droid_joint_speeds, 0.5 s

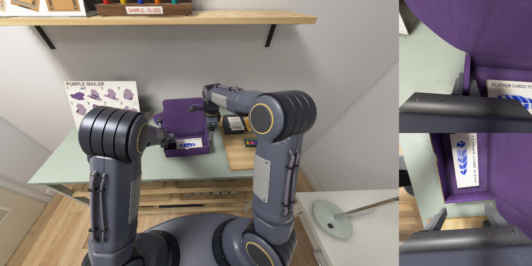R joints -31 37 -23 80 -6 69 -74, 520 -122 963, 0 0 -100, 100 -3 0, 88. L joints -45 47 -42 107 24 5 -10, 570 115 867, 59 -1 -81, -2 -100 0, 9. Torso joints 457. Base. Camera 51 -10 1470, 67 -8 -74, -12 -99 0

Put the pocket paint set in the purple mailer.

[0.41, -0.26, -0.12, 0.12, -0.05, -0.04, -0.39, 0.20, 0.00, 0.00, 0.00, 0.00, 0.00, -0.01, 0.00, 0.94, 0.002, 0.000, 0.000, 0.000]
